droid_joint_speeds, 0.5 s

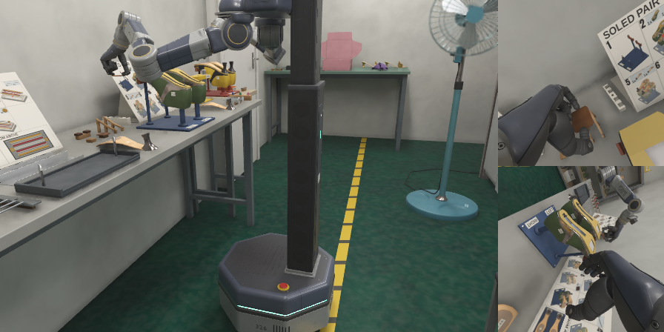R joints 75 75 -54 97 106 -89 -79, 464 -308 1123, 50 0 -86, 0 100 0, 70, tips 15 4 124, 21 89 125, 4 89 125, -13 90 122, -27 90 109. L joints 30 76 -61 81 51 -83 42, 623 131 1069, 0 -14 -99, -100 0 0, 23, tips 17 -21 107, 17 -72 108, 7 -45 64, -10 -42 57, -22 -41 52. Torso joints 599. Base. Camera -380 1421 1203, 31 -89 -32, -95 -32 -3

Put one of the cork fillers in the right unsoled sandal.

[0.00, 0.00, 0.00, 0.00, 0.00, 0.00, 0.00, 0.27, 0.000, 0.000, 0.000, 0.000, 0.000, 0.000, 0.000, 0.000, 0.000, 0.000, 0.000, 0.000, 0.000, 0.000, 0.000, -0.49, 0.19, 0.01, 0.03, -0.08, -0.29, 0.48, 0.92, 0.000, 0.000, 0.000, 0.000, 0.000, 0.000, 0.000, 0.000, 0.000, 0.000, 0.000, 0.000, 0.000, 0.000, 0.000, 0.000, 0.000, 0.000, 0.000]
